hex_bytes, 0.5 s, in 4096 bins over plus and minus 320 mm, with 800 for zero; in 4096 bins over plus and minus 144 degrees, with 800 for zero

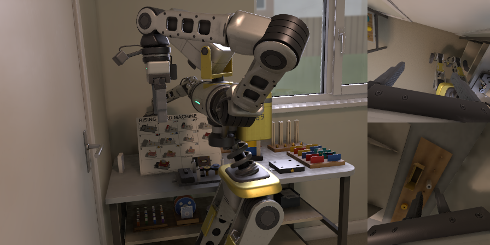R -160 420 1766, 0 100 0, -73 0 68, 29. L -63 114 728, 0 100 0, -16 0 99, 110. Base. Camera 1293, -1 19 98, 100 6 0

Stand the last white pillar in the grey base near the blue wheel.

7FB80388B800800804BD9800800800800800800000800800800
